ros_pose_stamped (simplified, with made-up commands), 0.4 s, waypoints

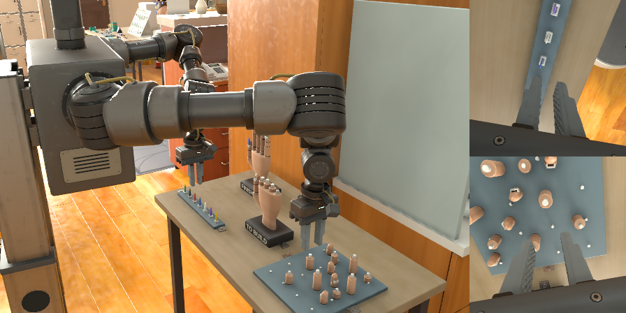R 517 -291 124, 0 0 -100, -99 -14 0, 30. L 382 181 106, 0 0 -100, -99 -15 0, 15. Base. Camera -26 -1089 749, 36 85 -39, 92 -40 -1
right_pose: {position: {x: 0.5175, y: -0.2911, z: 0.1239}, orientation: {x: 0.753, y: -0.657, z: -0.002, w: 0.001}}
right_gripper: {position: 0.0300}
left_pose: {position: {x: 0.3817, y: 0.1810, z: 0.1062}, orientation: {x: 0.758, y: -0.652, z: -0.001, w: 0.002}}
left_gripper: {position: 0.0150}
base: {forward: 0.0000, left: 0.0000, turn_left: 0.000}

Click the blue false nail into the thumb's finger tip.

right_pose: {position: {x: 0.5176, y: -0.3244, z: 0.0905}, orientation: {x: 0.756, y: -0.654, z: 0.000, w: -0.002}}
right_gripper: {position: 0.0293}
left_pose: {position: {x: 0.3814, y: 0.1814, z: 0.1062}, orientation: {x: 0.758, y: -0.652, z: -0.001, w: 0.002}}
base: {forward: 0.0007, left: 0.0000, turn_left: 0.001}
